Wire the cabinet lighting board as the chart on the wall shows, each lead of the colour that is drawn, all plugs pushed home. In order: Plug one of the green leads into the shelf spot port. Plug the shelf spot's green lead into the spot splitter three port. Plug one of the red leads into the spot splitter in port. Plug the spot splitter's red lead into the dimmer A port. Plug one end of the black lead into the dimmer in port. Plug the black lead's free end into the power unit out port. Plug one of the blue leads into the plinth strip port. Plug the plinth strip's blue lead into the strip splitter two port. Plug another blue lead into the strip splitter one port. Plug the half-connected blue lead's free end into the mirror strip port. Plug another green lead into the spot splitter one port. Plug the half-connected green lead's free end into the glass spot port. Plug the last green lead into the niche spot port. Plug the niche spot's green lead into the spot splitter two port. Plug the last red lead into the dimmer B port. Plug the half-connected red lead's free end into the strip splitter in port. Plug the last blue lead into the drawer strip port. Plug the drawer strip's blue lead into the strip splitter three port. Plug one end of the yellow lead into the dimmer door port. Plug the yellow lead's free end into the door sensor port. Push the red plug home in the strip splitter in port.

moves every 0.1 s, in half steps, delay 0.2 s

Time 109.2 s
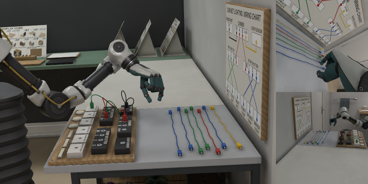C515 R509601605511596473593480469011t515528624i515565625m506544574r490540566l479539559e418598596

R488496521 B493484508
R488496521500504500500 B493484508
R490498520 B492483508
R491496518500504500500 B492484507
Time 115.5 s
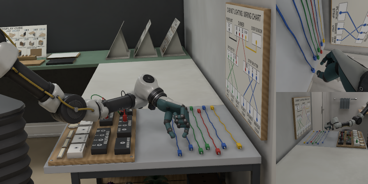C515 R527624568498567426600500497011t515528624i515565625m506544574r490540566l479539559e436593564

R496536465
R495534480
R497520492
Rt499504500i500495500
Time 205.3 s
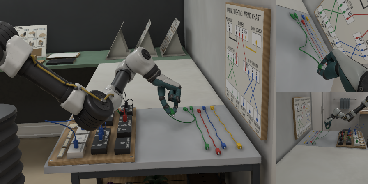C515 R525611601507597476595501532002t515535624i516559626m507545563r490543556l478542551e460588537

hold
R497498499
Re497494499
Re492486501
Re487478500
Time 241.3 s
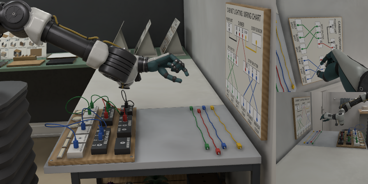C515 R538585617564549441576449540011t515528625i515566626m506543574r490540566l479539560e479558557

R577520400477544538500
R579536400483536547500
R550560408496532548500
R518584419508530546500
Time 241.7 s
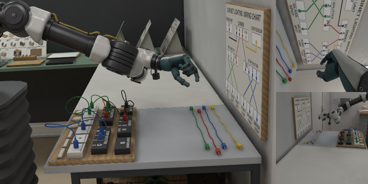C515 R546587600531551420593466515011t515528625i515566626m506543574r490540566l479539560e482552560

R496606436518522534500
R492612454524512521500
R496602470525504510500
R502582480518498504500
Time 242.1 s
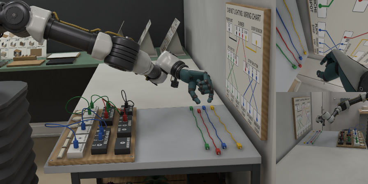C515 R551602585499557418600495496011t515528625i515566626m506543574r490540566l479539560e483551561

R502562489511498500500
R501544496
R498522501
R496506501
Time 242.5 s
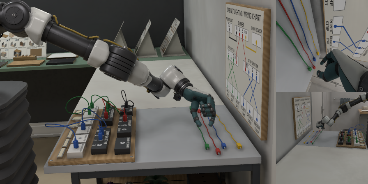C515 R552620580495566425600500494011t515528625i515566626m506543574r490540566l479539560e479558559

hold
hold
hold
hold
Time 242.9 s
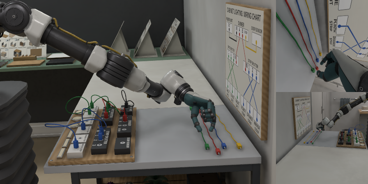C515 R552623580496567426600500494011t515528625i515566626m506543574r490540566l479539560e477562561

hold
R495494498
hold
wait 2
R496506478500498500500
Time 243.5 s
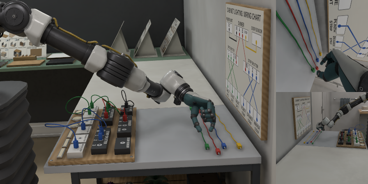C515 R551623580496567425600500494011t515528625i515566626m506543574r490540566l479539560e477562560

R496518459
R495530444502496499500
R496534448
R495536462
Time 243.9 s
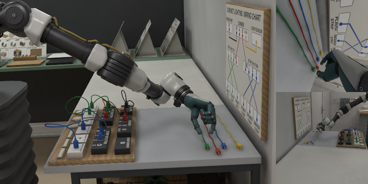C515 R551625577496566425600500495011t515528625i515566626m506543574r490540566l479539560e478560557

R495532479
R495520493
R496506499
hold
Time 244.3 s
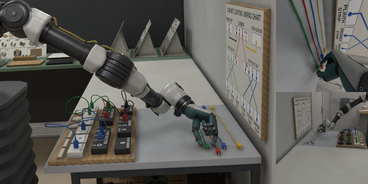C515 R551633569497567426600500496011t515528625i515566626m506543574r490540566l479539560e476562553

hold
Rt500506500i500494500
hold
Rt501506500i501493500
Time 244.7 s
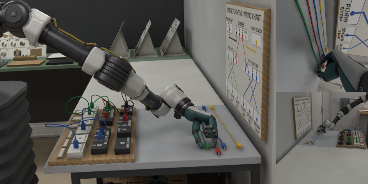C515 R551634569498567426600500496011t514528625i515566626m507543574r490540566l479539560e476563554

Rt501506500i501492500
R496498499t500505500i501491499
hold
Rt501506498i502490497m500500499r500500499
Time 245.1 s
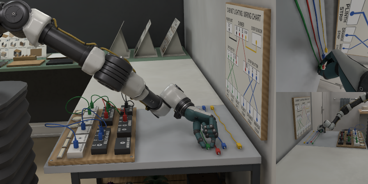C515 R551634569498567426600499496002t515535625i515561627m506543574r490540566l479539560e476563554

Rt502512496i503485495m500500497r500500497l500500498
R496496499t502516494i503482493l501500497
R496478506m500500497r500500497
R496454512m500500497r500500497l501501497
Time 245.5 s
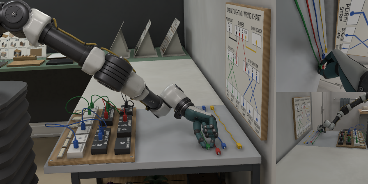C515 R551633569498567426600499496000t515536625i516559627m507543572r490540564l479539558e476563554

R493422522494504500500t501513495i502486495m500500497r500500497
R482404528488508502500t502514495i503485495m500500497r500500497l500500498
R462406537484508503500t502515495i503484494m500500497r500500497l500500498
R443422544483504506500m500500497l500500498
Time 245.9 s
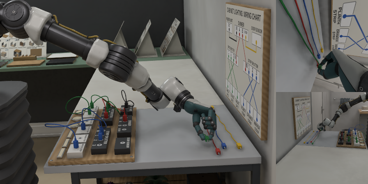C515 R551625571497566425600500495000t515536624i516558626m507544569r490540561l479540555e480556552

R433452543487500507500m500500497r500501497l500501498
R437474537492498507500
R457490522m500501498l500501499
hold
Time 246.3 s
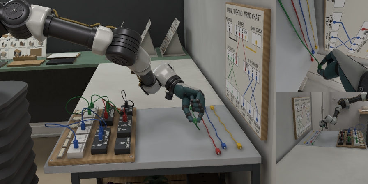C515 R541613579494559419600502494000t515536624i516558626m507544565r490541558l479540552e485544556

R494494500t501511496i501489496m500501498r499501499l500501499
Rt501507498i500492498m500500499
Rm500500501r500501500
Rt501508498l500500501
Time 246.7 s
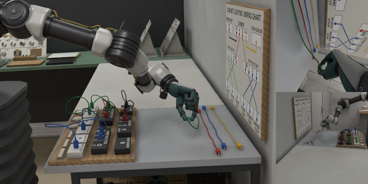C515 R538613581493558419600504494001t515535624i516558626m507545563r490542556l478541551e484546556

Rr500500501
R497494499
R502494499 B500502500
R506496498 B500504500
R508494497 B500506500
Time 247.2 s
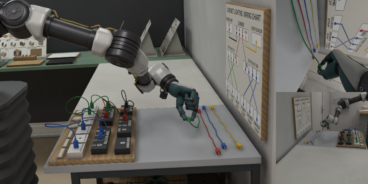C515 R538613581493558419600504494001t515535625i516559627m507545564r490542557l478542552e484546556

R512492498 B500508500
R518494498 B501510500
R521496499 B501512500
R525496500 B500513500
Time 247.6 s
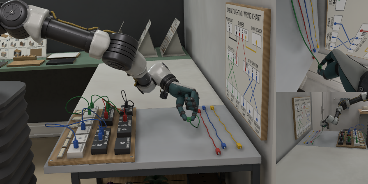C515 R538613581493558419600504494001t515535625i516559627m507545564r490542557l478542552e481548556

R527496499 B500515500
R528494496 B501515499
R530494496t502509497m500500501 B501516499
R532494499 B500516500
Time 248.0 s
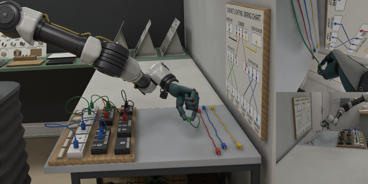C515 R538613582492558419600504493001t515535625i516559627m507545564r490542557l478542552e473554559

R532496499t501508498 B500517500
R531496497t501509497i502490496 B501517500
R531496497t501508498i502491497m500500499r500501500 B501516500
R527494499499498498500t501510497i502490497 B501515500
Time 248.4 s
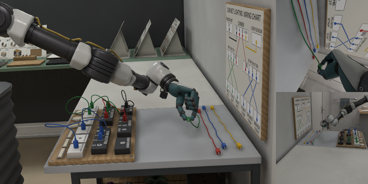C515 R537613581492558419600504493001t516536624i515559627m507545565r490542557l478542552e464559564

R527496499t501509497i501491497 B500514500
R525496498t501510497i501489497 B500513500
R523496498t501508498i501491497 B500512500
R518496498 B501510499
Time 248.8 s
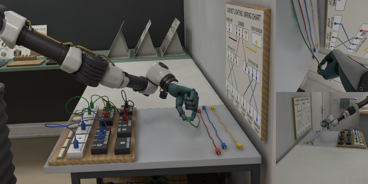C515 R537613581493558419600504494001t516536624i516559626m507545564r490543557l478542552e455563571

R513496500m500500501 B500508500
R508494499i501492498 B500506500
R504496499 B500504500
Rr500499500
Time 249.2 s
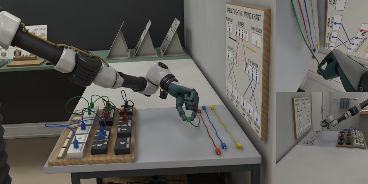C515 R537613581493558419600504494002t516535625i516558626m507545564r490543557l478542552e449563580

hold
hold
hold
hold
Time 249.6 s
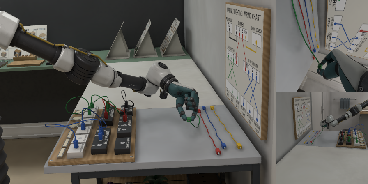C515 R538613581493558419600504494001t516536625i515559627m507545565r490542557l478542552e448563583

hold
R491482499501500497500
R486466503501502496500
R478428510495510491500
